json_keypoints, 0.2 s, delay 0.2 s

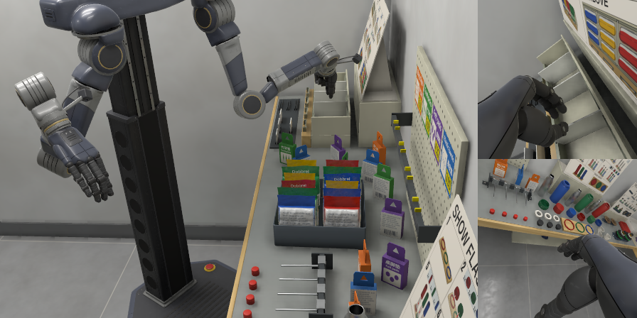R 291 -445 1108, 0 -1 -100, 100 0 0, 96, tips 15 -12 123, 21 106 124, 4 106 125, -13 107 122, -28 104 102. L 264 575 960, -5 12 -99, 59 -80 -13, 11, tips 15 -33 124, 24 -60 125, 6 -60 125, -10 -41 63, -21 -39 58. Base. Camera 1258 -972 1708, -61 63 -48, 75 65 -9
{"right": {"points": [290.7, -444.6, 1228.2, 232.8, -445.5, 1108.2, 348.8, -445.4, 1108.3], "thumb": [15.0, -12.1, 123.1], "index": [21.1, 105.7, 124.2], "middle": [4.0, 106.3, 125.3], "ring": [-12.5, 106.7, 121.6], "little": [-28.1, 104.4, 102.2]}, "left": {"points": [270.3, 560.8, 1078.9, 273.6, 562.9, 958.0, 255.2, 588.0, 962.0], "thumb": [14.7, -33.4, 124.4], "index": [24.2, -60.0, 125.5], "middle": [5.8, -59.6, 125.2], "ring": [-9.8, -40.6, 63.4], "little": [-21.4, -39.2, 57.7]}, "base": [0.0, 0.0, 0.000]}

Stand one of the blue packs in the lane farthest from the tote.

{"right": {"points": [290.6, -444.5, 1228.3, 232.6, -445.5, 1108.3, 348.6, -445.4, 1108.3], "thumb": [14.9, -12.0, 123.1]}, "left": {"points": [269.6, 561.0, 1087.9, 272.8, 562.9, 966.9, 254.2, 588.3, 971.0], "thumb": [14.8, -33.5, 124.4], "index": [24.2, -60.1, 125.5], "ring": [-9.8, -40.6, 65.4], "little": [-21.5, -39.2, 59.0]}, "base": [-0.1, 0.0, 0.000]}
